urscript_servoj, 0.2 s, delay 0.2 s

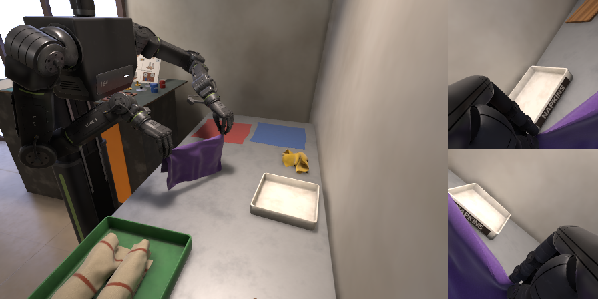R joints -24 3 -38 143 -44 -76 32, 334 -82 984, 27 -4 -96, 95 -14 27, 0, tips 12 30 104, 19 39 105, 3 39 106, -11 38 102, -23 39 92. L joints 50 57 -76 126 25 -49 51, 464 122 985, 18 -10 -98, -84 50 -20, 0, tips 11 -30 105, 18 -41 105, 4 -41 105, -10 -38 102, -23 -40 91. Torso joints 830. Base. Camera 678 -727 1383, -21 85 -48, 97 25 3
servoj([-0.4274, 0.0559, -0.6695, 2.5022, -0.7722, -1.3346, 0.5628]) # right
rq_move(255) # right
set_thumb([0.012, 0.030, 0.104]) # right
set_index([0.019, 0.039, 0.105]) # right
set_middle([0.003, 0.039, 0.106]) # right
set_ring([-0.011, 0.038, 0.102]) # right
set_little([-0.023, 0.039, 0.092]) # right
servoj([0.8677, 1.0026, -1.3227, 2.1950, 0.4386, -0.8589, 0.8889]) # left
rq_move(255) # left
set_thumb([0.011, -0.030, 0.105]) # left
set_index([0.018, -0.041, 0.105]) # left
set_middle([0.004, -0.041, 0.105]) # left
set_ring([-0.010, -0.038, 0.102]) # left
set_little([-0.023, -0.040, 0.091]) # left
set_torso([0.830])
set_base([0.000, 0.000, 0.0000])

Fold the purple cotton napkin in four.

servoj([-0.4450, -0.0251, -0.7335, 2.3977, -0.8851, -1.3083, 0.6161]) # right
rq_move(254) # right
set_thumb([0.015, 0.055, 0.093]) # right
set_index([0.015, 0.026, 0.098]) # right
set_middle([0.004, 0.032, 0.102]) # right
servoj([0.9177, 1.0317, -1.3759, 2.0932, 0.5950, -0.7226, 0.7179]) # left
set_thumb([0.016, -0.055, 0.094]) # left
set_index([0.016, -0.026, 0.098]) # left
set_middle([0.004, -0.036, 0.102]) # left
